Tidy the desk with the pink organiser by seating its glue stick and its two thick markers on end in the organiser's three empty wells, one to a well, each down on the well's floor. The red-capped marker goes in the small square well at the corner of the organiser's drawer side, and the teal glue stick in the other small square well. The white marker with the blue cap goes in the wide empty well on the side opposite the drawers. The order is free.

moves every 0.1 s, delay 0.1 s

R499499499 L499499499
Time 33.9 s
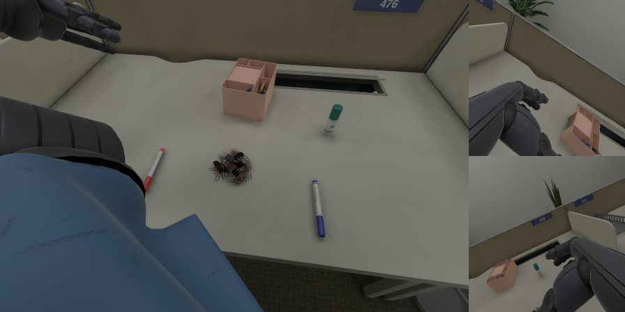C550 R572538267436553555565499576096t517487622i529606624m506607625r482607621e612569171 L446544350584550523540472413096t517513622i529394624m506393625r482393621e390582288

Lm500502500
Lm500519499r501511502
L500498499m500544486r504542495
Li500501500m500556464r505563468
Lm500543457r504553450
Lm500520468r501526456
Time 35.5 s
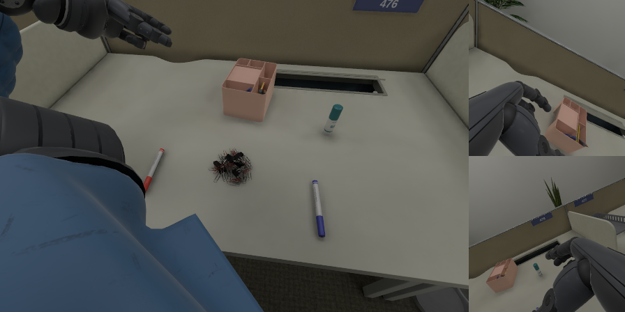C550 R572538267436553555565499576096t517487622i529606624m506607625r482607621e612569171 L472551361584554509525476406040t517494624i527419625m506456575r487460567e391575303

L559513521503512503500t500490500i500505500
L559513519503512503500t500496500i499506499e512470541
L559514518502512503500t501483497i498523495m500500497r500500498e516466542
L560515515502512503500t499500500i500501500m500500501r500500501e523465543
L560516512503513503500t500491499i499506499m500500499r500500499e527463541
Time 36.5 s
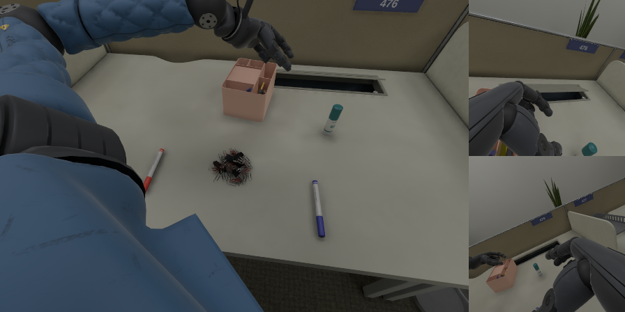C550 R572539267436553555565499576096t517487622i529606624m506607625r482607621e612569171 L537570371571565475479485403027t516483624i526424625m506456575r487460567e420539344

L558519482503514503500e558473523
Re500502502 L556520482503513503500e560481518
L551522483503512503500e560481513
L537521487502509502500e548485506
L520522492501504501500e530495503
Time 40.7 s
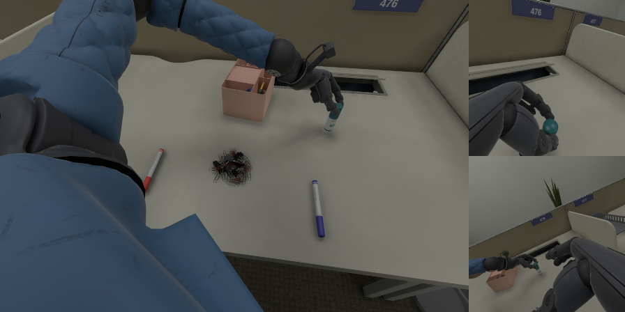C550 R572538267436553555565499576096t517487622i529606623m506607625r482607621e612569171 L566594363560571462458488410009t516471623i525435625m506456565r487459558e454528353

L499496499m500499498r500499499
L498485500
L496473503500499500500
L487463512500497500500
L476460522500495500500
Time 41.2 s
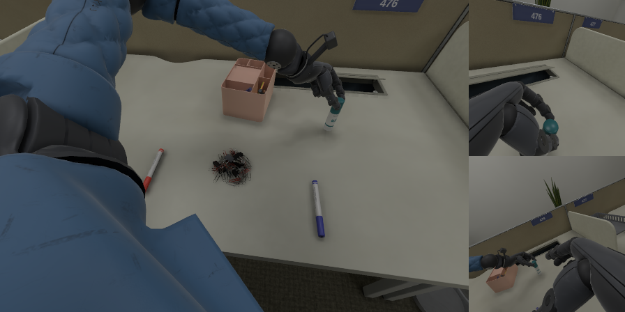C550 R572538267436553555565499576096t517487622i529606623m506607625r482607621e611569171 L564586364560571463459488410009t517471623i525435625m506455563r486458557e450523351

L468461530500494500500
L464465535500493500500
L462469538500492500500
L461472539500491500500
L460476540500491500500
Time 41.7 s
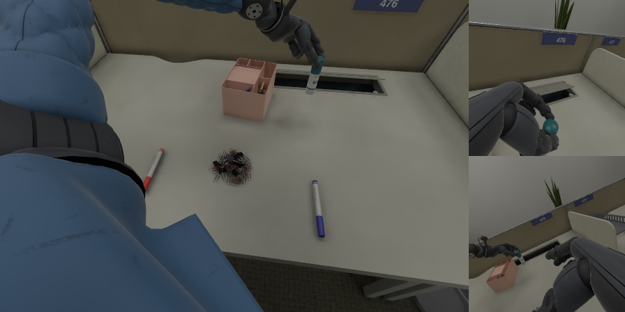C550 R572538267436553555565499576096t517487622i529606623m506607625r482607621e612569171 L546568383565571471471488405006t517469623i525438624m506455563r486458557e432522347

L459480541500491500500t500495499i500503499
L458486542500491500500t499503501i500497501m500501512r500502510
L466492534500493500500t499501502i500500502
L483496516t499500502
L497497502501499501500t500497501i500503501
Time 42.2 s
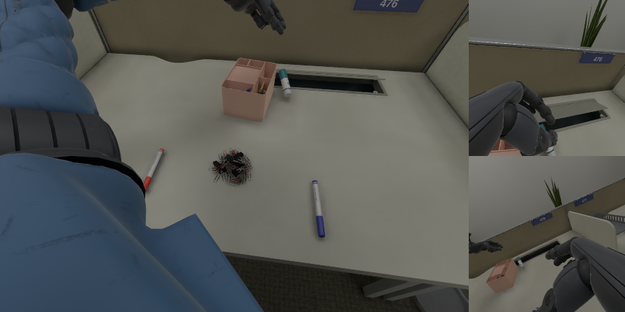C550 R572538267436553555565499576096t517487622i529606623m506607625r482607621e612569171 L527561404569570481485487402002t517467623i525440625m506457574r487460565e424528345

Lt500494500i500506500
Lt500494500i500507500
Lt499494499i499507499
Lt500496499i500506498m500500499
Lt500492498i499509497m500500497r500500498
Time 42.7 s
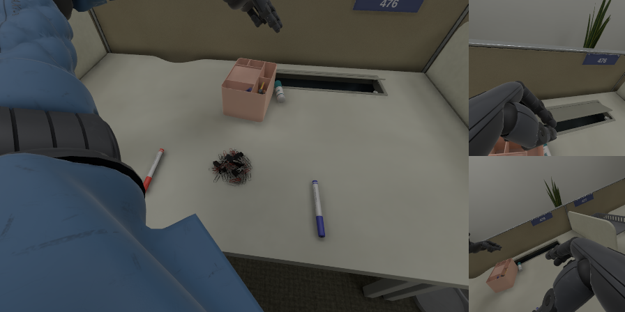C550 R572538267436553555565499576096t517487622i529606623m506607625r482607621e612569171 L527560404568571481486488402000t517460624i524448625m506456575r487460566e424528345

L500498498501501501500t501494498i499507497r500500497
L503499498505504504500t501505500i501495500m500500499r500500499
L506501497509507508500t501521501i502479501m500500502r500500501
L510503496512510513500t501528500i503472500r500500503
L512504495515513515500r500500502
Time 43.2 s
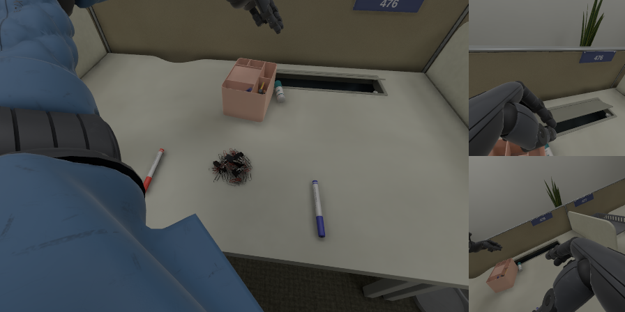C550 R572538267436553555565499576096t517487622i529606623m506607625r482607621e612569171 L529562404560578483479495402006t517469624i525438626m506456574r487460565e428524346

L513506494517514516500
L513508494517514517500
L513508494518514517500
L513510494518514517500
L513511493517514517500
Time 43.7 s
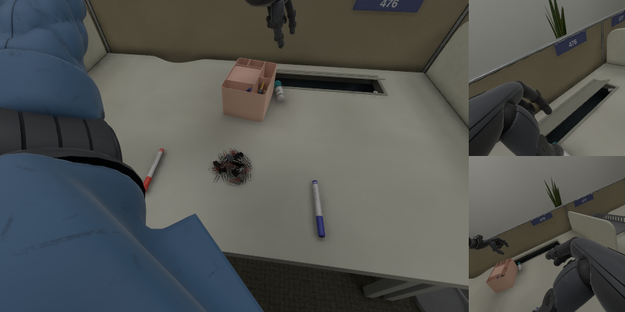C550 R572538267436553555565499576096t517487622i529606623m506607625r482607621e612569171 L535567402530596500452514413033t517487623i527420625m506456575r487460567e439515347

L513513493517515517500
L513515493517515517500
L513517494517514517500
L513519494517514516500
L513522493517514516500
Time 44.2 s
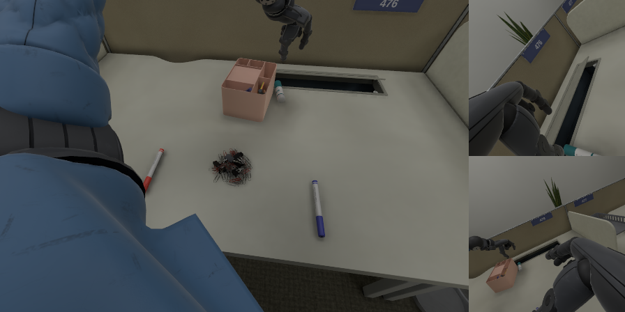C550 R572538267436553555565499576096t517487622i529606624m506607625r482607621e612569171 L541576400501596527426519436033t517487623i527420625m506456575r487460567e453510347

L512525493517514516500
L512526493517514516500
L511528494517514517500
L508531494516514516500e523520506
L500535496514512513500e514528509
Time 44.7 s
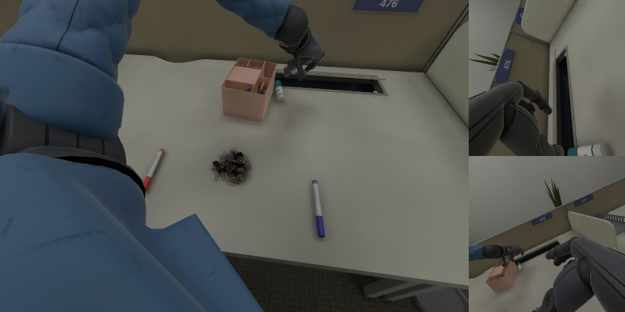C550 R572538267436553555565499576096t517487622i529606623m506607625r482607621e611569171 L547591398484580558407508463033t517487623i527420625m506456575r487460567e467514348

L492534499511508509500e508526508
L488526501506504505500
L489516501
L493506500
hold
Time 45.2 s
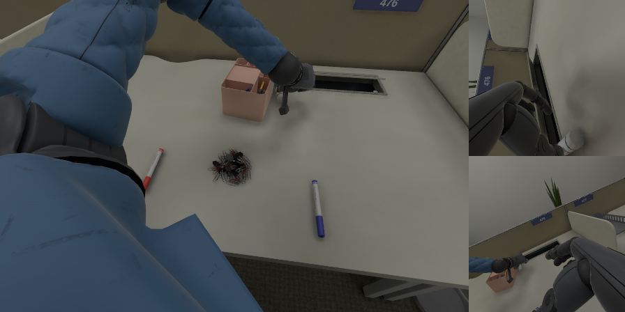C550 R571538267436553555565499576096t517487622i529606623m506607625r482607621e612568171 L543605398481570569404500474033t517487623i527420625m506456575r487460567e467522351

hold
L498504501499500500500
L497510503
L496512503
L497510502
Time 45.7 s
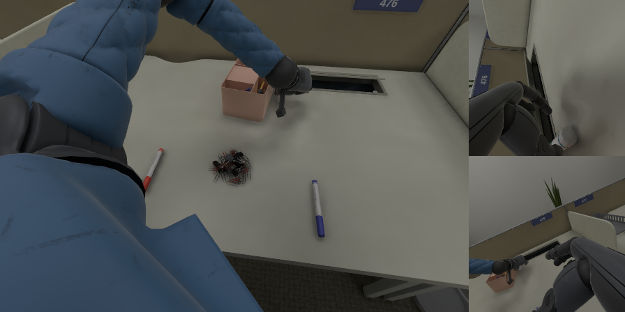C550 R572538267436553555565499576096t517487622i529606623m506607625r482607621e612568171 L543608399481571568404500474033t517487623i527420625m506456575r487460567e467524351

L499508501
L499507500
L500503500
hold
hold
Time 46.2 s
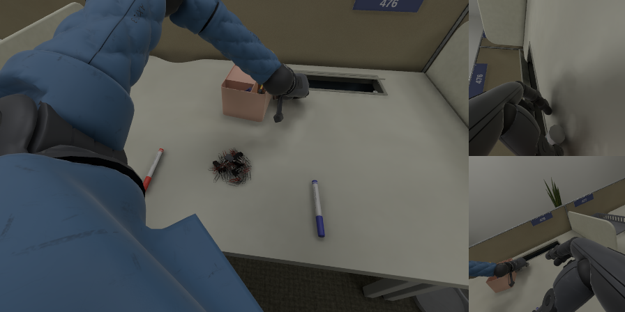C550 R572538267436553555565499576096t517487622i529606623m506607625r482607621e612569171 L542612401482570569404501474032t517487623i526421625m506456575r487460567e468526352

Lt500496500i500502500
Lt500493500i500504500
Li500504500
Li500504500
Lt500496500i500504500
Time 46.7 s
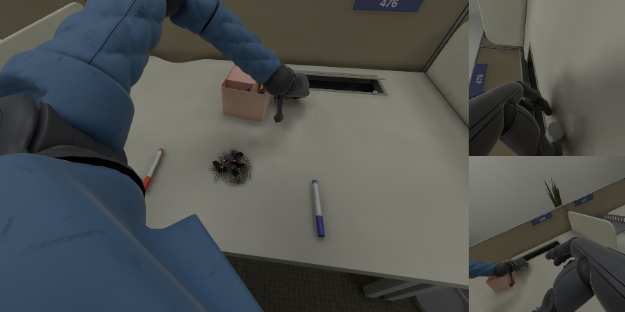C550 R572538267436553555565499576096t517487622i529606623m506607625r482607621e612569171 L543612401482570569403501474025t517482623i526424625m506456575r487460567e468526352

Li500504500
Lt500497500i500504500
Lt500497500i500504500
Lt500496500i500504500
Li500504500
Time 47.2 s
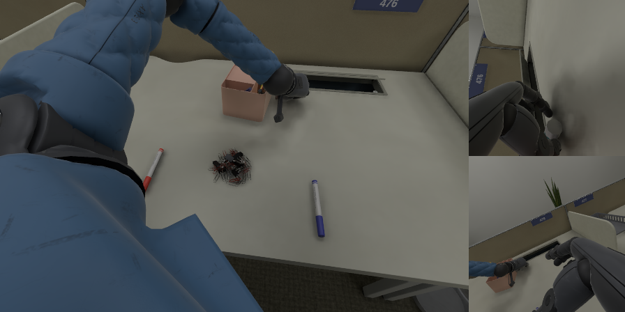C550 R572538267436553555565499576096t517487622i529606623m506607625r482607621e612568171 L543612401482570569403501474020t517477623i526427625m506456575r487460567e468526352

Lt500496500i500504500
Lt500496500i500504500
Li500505500
Lt500497500i500505500
Lt500497500i500505500
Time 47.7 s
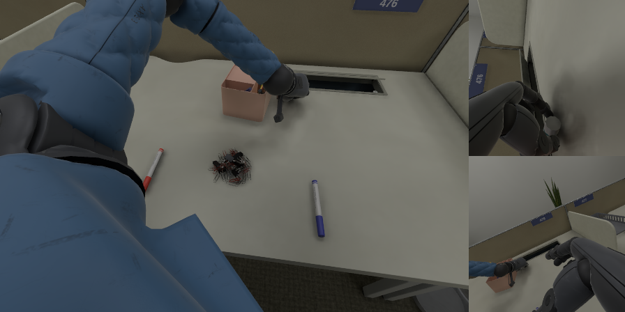C550 R572538267436553555565499576096t517487622i529606623m506607625r482607621e612568171 L543612401482570569403501474012t517472624i525432625m506456575r487460567e468526352

Lt500496500i500505500
Lt500499500i500502500
Lt500496498i499506498m500500499r500500499
Lt500493498i499508497m500500497r500500497
Lt501493498
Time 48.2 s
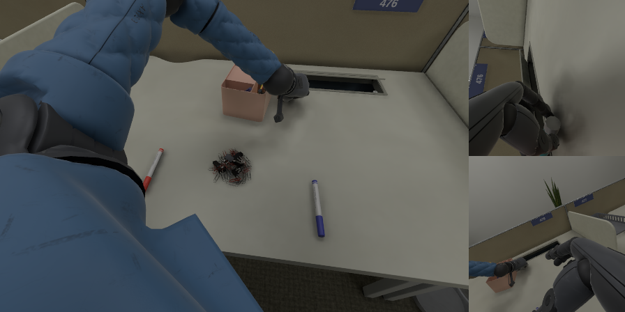C550 R572538267436553555565499576096t517487622i529606623m506607625r482607621e612569171 L543612401482570569403501474009t517471623i525434625m506456574r487460566e468526352

Lt501492498i499507498m500500497r500500497
Lm500500497r500500497
Lm500500497r500500497
L499498499m500500497r500500497
L502487499
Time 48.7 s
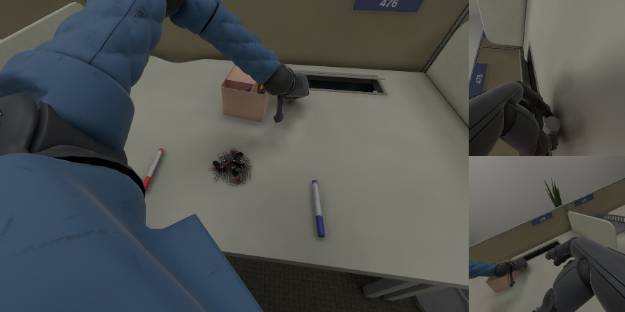C550 R572538267436553555565499576096t517487622i529606623m506607625r482607621e612568171 L542612401482570569404501474008t516470623i525435624m506456569r487459561e468526352

L506473500t502494499m500500497r500500497
L511456501t502496500i500504500m500500497r500499498
L511446502498499499500t502497500m500500499r500499499
L506442504494494494500i500503499m500500501r500499501
L498446506489489488500t501496499m500500502r500500502
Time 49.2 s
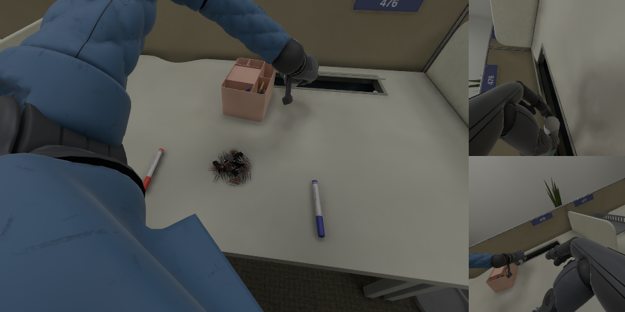C550 R571538267436553555565499576096t517487622i529606623m506607625r482607621e611568171 L547593401482572567404501472009t517471624i525435625m506456566r487459558e466513348

L489455508486486484500
L485465509484485483500
L482472509483484483500
L481475509483484482500
L480478508484484482500
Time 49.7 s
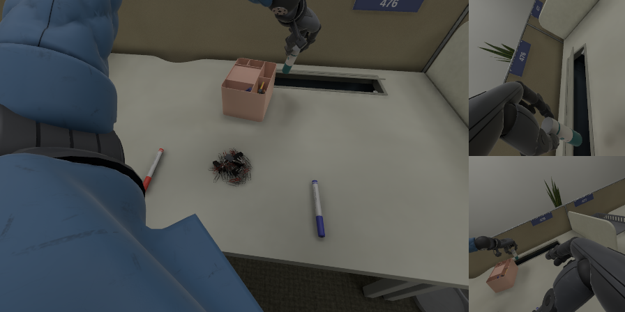C550 R572538267436553555565499576096t517487622i529606623m506607625r482607621e612568171 L541573405493592539418517445009t517471624i525434625m506456568r487459560e452509347

L480480508484484482500
L480483508483484482500
L480485508483484482500
L480488508483484482500
L480490507483484482500
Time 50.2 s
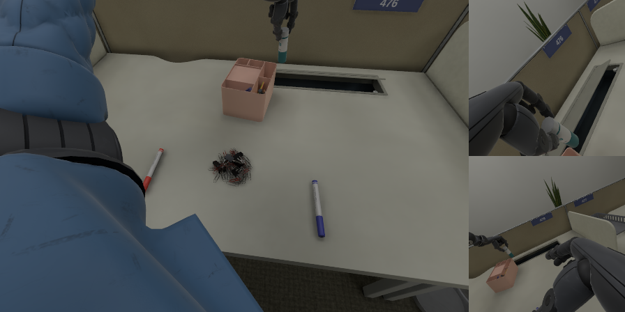C550 R572538267436553555565499576096t517487622i529606623m506607625r482607621e612568171 L531564409519598510446519418009t517471624i525434625m506456568r487459560e438515346

L480493507484484483500
L480494507484484483500
L480497507483484482500
L480498506483484482500
L481502505485485483500
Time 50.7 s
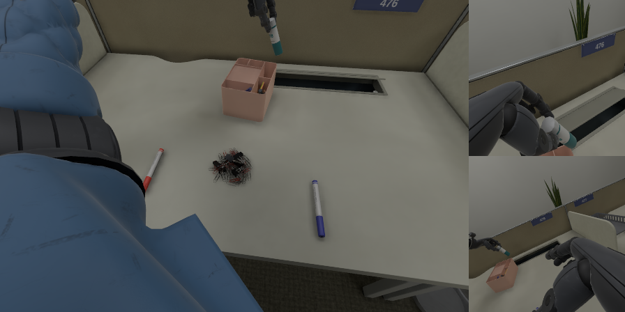C550 R572538267436553555565499576096t517487622i529606623m506607625r482607621e612568171 L522562413551586491478502403009t517471624i525434625m506456568r487459560e427525345

L483506505486486485500
L488512503490490490500
L493515500495495494500
L497510498498498497500
hold
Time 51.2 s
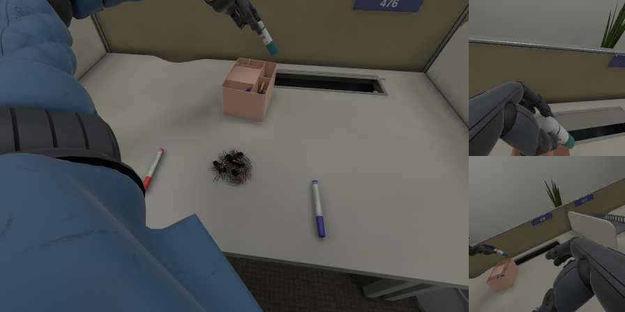C550 R572538267436553555565499576096t517487622i529606623m506607625r482607621e612569171 L516567415569571487495486401009t517471624i525434625m506456568r487459560e422532344

hold
hold
hold
hold
hold
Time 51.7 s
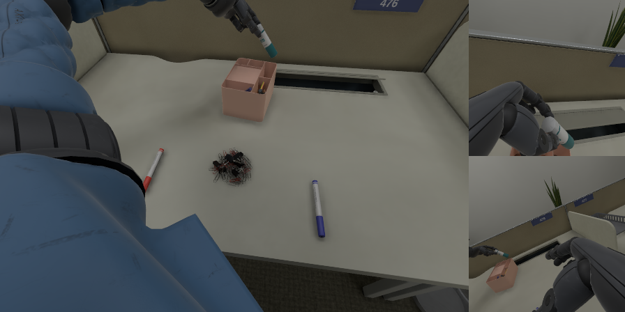C550 R572538267436553555565499576096t517487622i529606623m506607625r482607621e612569171 L516568415569571487495486401009t517471624i525434625m506456568r487459560e422532344

hold
L500496498502501505500
L501495498503503510500
L501494498505504516500
L501495497506505520500
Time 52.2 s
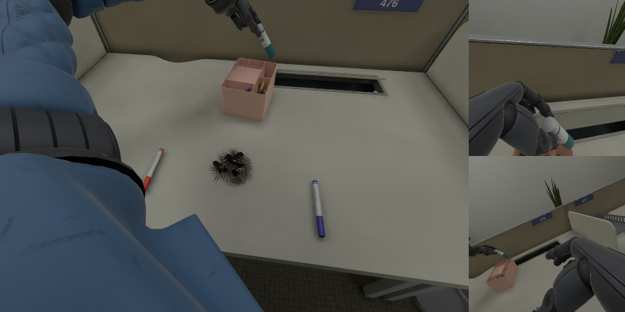C550 R572538267436553555565499576096t517487622i529606623m506607625r482607621e612569171 L516567415562578487494489401009t517471624i525434625m506456568r487459560e425527345

L502494497507506522500
L503495497507506523500
L503495498506506522500
L502495498506505519500
L501496497505504515500
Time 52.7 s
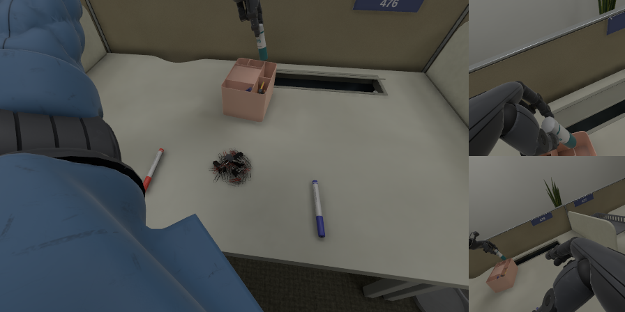C550 R572538267436553555565499576096t517487622i529606623m506607625r482607621e612568171 L516566415524597493486496401009t517471624i525434625m506456568r487459560e438514346

L501497497503503510500
L500498498501501505500
hold
hold
L499500499503500502500
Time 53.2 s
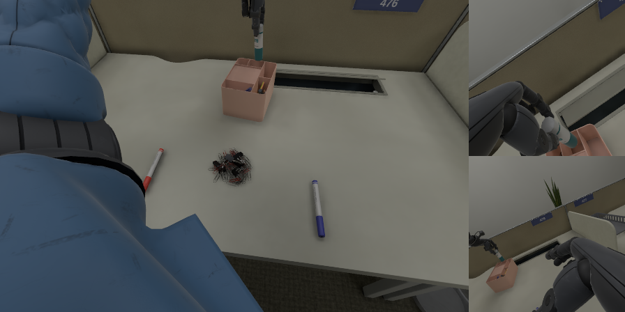C550 R572538267436553555565499576096t517487622i529606623m506607625r482607621e612568171 L516566415511599496483498401009t517471624i525434625m506456568r487459560e442511346

L499504499506500504500
L500514498505500503500
L499524498502500502500
L498531499
L499531499
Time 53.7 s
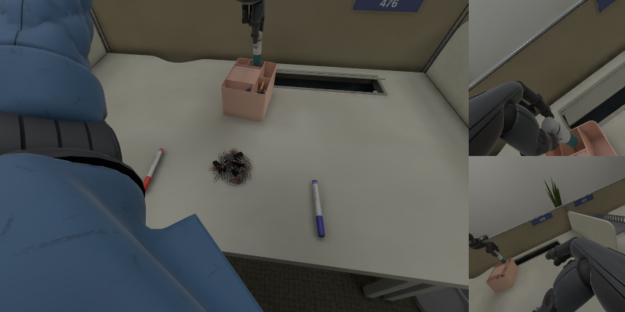C550 R572538267436553555565499576096t517487622i529606623m506607625r482607621e612568171 L515574415506600502483503402009t517471624i525434625m506456568r487459560e443513347

L500527498
L500519498
L500512499
L499509499
hold
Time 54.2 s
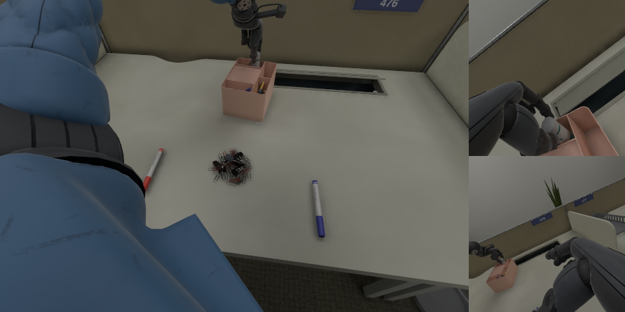C550 R572538267436553555565499576096t517487622i529606623m506607625r482607621e612568171 L515587415506600501483503401009t517471624i525434625m506456568r487459560e444516348

hold
hold
L500498498
Lt500497499i500503500m500500501r500500501
Lt500499500i500501500r500500501
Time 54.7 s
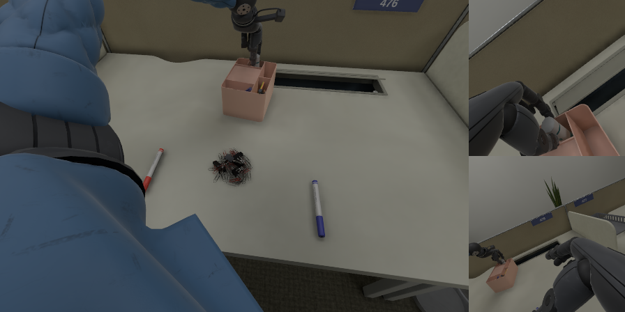C550 R572538267436553555565499576096t517487622i529606623m506607625r482607621e612568171 L515588415507600502483503401009t517471624i525434625m506456568r487459560e444516348

Lt500501500i500499500m500500499r500500499
Lt500502500m500500499r500500499
Lt500502500i500498500
Lt500503500i500498500
Lt500504500m500500501r500500501
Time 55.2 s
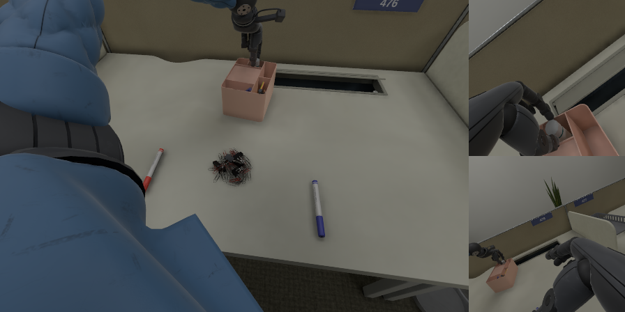C550 R572538267436553555565499576096t517487622i529606623m506607625r482607621e612568171 L515588415506600502483503402012t517473624i525432625m506456567r487459560e444516348

Lm500500504r500501504
L499496499t500503500i500499500m500500505r500501505
L495487498t500504500i500497500m500500505r500501505
L489477496m500500504
L481469494
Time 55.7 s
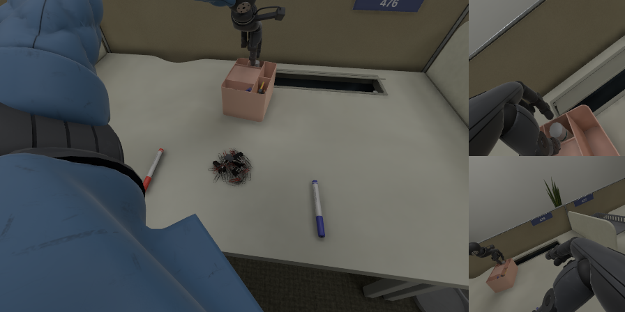C550 R572538267436553555565499576096t517487622i529606623m506607625r482607621e612568171 L514584415506600502483503402019t517478624i526430625m506456573r487460565e441515347

L475467492r500500501
L476473493
L482482494
L490491496
hold
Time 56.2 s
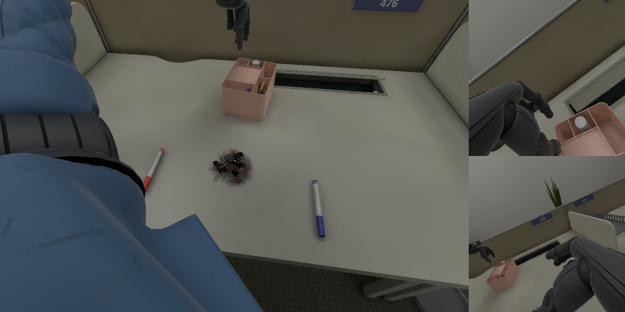C550 R572538267436553555565499576096t517487622i529606623m506607625r482607621e612569171 L504572412507600502483503402021t517480624i526428625m506456575r487460567e429517344

hold
hold
Li500499500
Lt500504500i500495501m500500504
Lt500513502i501484502m500496522
Lt500525501i502475501m500475542
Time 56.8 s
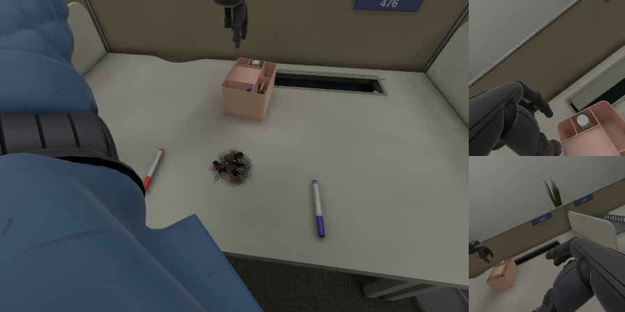C550 R572538267436553555565499576096t517487622i529606623m506607625r482607621e612569171 L503572412506600502483503401028t517484624i526422626m506457581r487460567e429517344

Lt500528498i502475498m500451543
Lt501521496i502481496m500442527
Lm500462508
Lt500505499m500479501
hold
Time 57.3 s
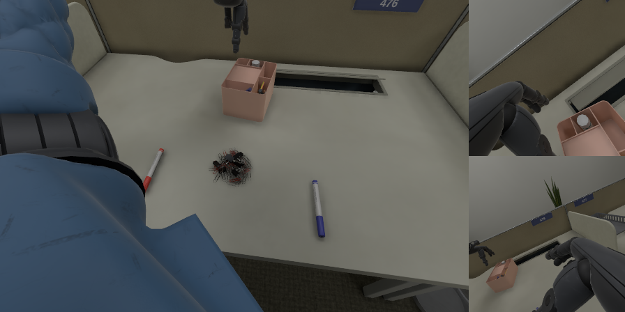C550 R572538267436553555565499576096t517487622i529606623m506607625r482607621e612568171 L503572412506600502483503401096t517513622i529397624m506397624r487460567e429517344

Lm500496500
L501497494501502500500t500488502i500504501m500508500
L506496484501507500500t500486502i499509501m500512500e496504500
L511495472500512500500t500486502i499510500m500512500e493508500
L516494461500516501500i499506499m500511500
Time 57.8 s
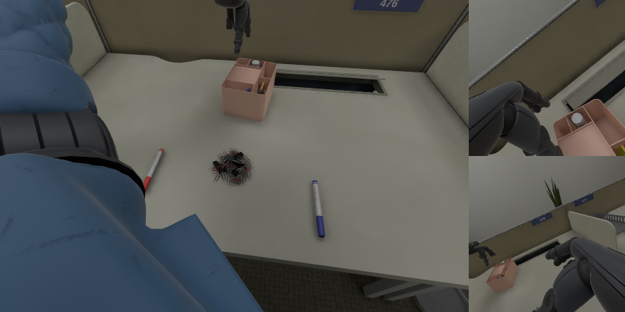C550 R572538267436553555565499576096t517487622i529606623m506607625r482607621e612569171 L506571406507600502473503404080t517502623i528406627m506404625r487460567e426520344

L520496454501520501500t500496500i500503498m500512500
L522496450501522501500i500505499m500512500
L522498448500523501500t500498498i499509499m500512500
L523500448500523501500t500492499i499510499m500512499
L523503449500523501500t500489500i499510500m500512500
